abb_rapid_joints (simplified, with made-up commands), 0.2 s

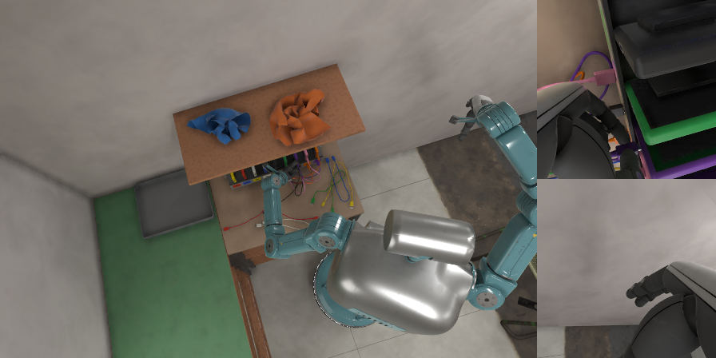R joints 136 6 -80 61 -90 102 -125, 472 -23 654, 0 0 -100, 100 0 0, 96, tips 15 -12 123, 21 106 124, 4 106 125. L joints -22 30 34 95 79 -60 125, 371 487 95, 94 -34 -9, 11 5 99, 1, tips 16 -35 106, 18 -59 108, 7 -45 63. Torso joints 407. Base. Camera -202 248 1653, 27 21 -94, 39 -92 -9
T_ROB_R: MoveAbsJ [136.2,6.3,-80.0,61.2,-90.0,102.2,-124.7], v10, fine, tool0;
T_ROB_R: g_MoveTo 96.0;
T_ROB_R: Set_thumb [15.0,-12.0,123.1];
T_ROB_R: Set_index [21.2,105.6,124.3];
T_ROB_R: Set_middle [4.0,106.3,125.3];
T_ROB_L: MoveAbsJ [-22.3,30.4,34.1,95.3,79.3,-59.9,125.1], v10, fine, tool0;
T_ROB_L: g_MoveTo 1.4;
T_ROB_L: Set_thumb [16.5,-35.4,105.7];
T_ROB_L: Set_index [18.1,-58.6,108.5];
T_ROB_L: Set_middle [6.6,-45.0,62.7];
Set_torso [406.5];
Set_base [0.0,0.0,0.0];

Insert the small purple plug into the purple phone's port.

T_ROB_L: MoveAbsJ [-22.7,29.8,34.2,95.6,79.8,-59.7,124.0], v20, fine, tool0;
T_ROB_L: g_MoveTo 4.8;
T_ROB_L: Set_thumb [16.5,-32.4,106.7];
T_ROB_L: Set_index [17.1,-60.6,108.5];
T_ROB_L: Set_middle [6.6,-45.0,62.6];
Set_base [0.1,0.1,0.0];
